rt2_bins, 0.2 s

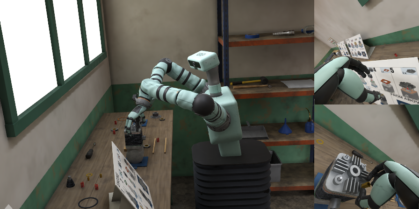R 476 -6 222, 0 -1 -100, 89 -45 0, 12, tips 14 22 91, 14 57 92, 6 37 63. L 448 401 331, 9 2 -100, -49 -87 -6, 44, tips 13 -10 105, 18 -67 105, 4 -68 105. Base. Camera 225 1893 886, 7 -96 -28, -100 -5 -7

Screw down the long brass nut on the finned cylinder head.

0 128 128 128 128 128 210 219 128 130 128 128 126 128 128 128 128 128 128 128 128 128 128 114 128 128 128 128 128 128 128 128 128 128 128 128
